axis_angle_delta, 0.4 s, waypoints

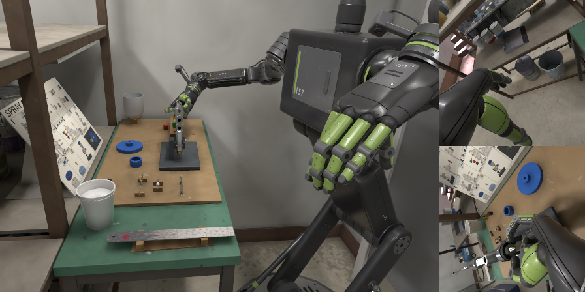R 317 -454 173, 27 96 -1, 67 -20 -71, 7, tips 7 31 107, 30 61 108, 6 45 69, -10 42 62, -22 40 56. L 332 385 352, 0 0 -100, -100 0 0, 96, tips 15 12 123, 21 -106 124, 4 -106 125, -13 -107 122, -28 -104 102. Base. Camera 637 653 534, -37 -84 -40, -92 39 4

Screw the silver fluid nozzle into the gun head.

right position: 0.0 0.0 0.0; gripper: 0.0; thumb: 0.6 0.7 -0.1; index: -0.5 -0.9 -0.2; middle: 0.0 0.0 -0.1; ring: 0.0 0.0 0.0; little: 0.1 0.0 -0.1
left position: 0.0 0.0 0.0; rotation: 0.02 1.00 0.01 0.1
base: 0.0 0.0 0.0
